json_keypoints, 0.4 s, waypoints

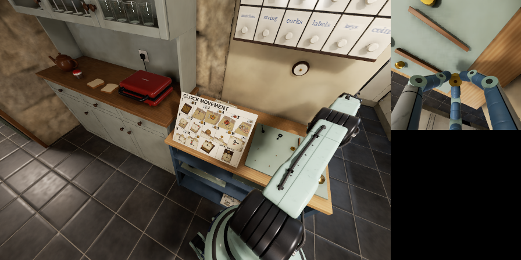R 1 -717 859, 1 -3 -100, 46 -89 3, 19, tips 0 -18 146, 14 8 146, -15 9 146. Base. Camera 32 160 1529, 51 -42 -75, -64 -77 0
{"arm": {"points": [0.7, -713.4, 979.2, -7.5, -699.6, 858.8, 10.2, -734.0, 859.8], "thumb": [0.0, -18.3, 146.0], "index": [14.2, 7.8, 146.4], "middle": [-15.3, 8.6, 145.7]}, "base": [0.0, 0.0, 0.000]}

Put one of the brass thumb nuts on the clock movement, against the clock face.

{"arm": {"points": [9.0, -699.5, 1024.4, 3.6, -698.7, 904.0, 16.3, -719.0, 905.7], "thumb": [0.0, -7.4, 141.4], "index": [0.3, -0.1, 138.4], "middle": [-1.9, 1.7, 138.8]}, "base": [-0.1, 0.0, 0.000]}
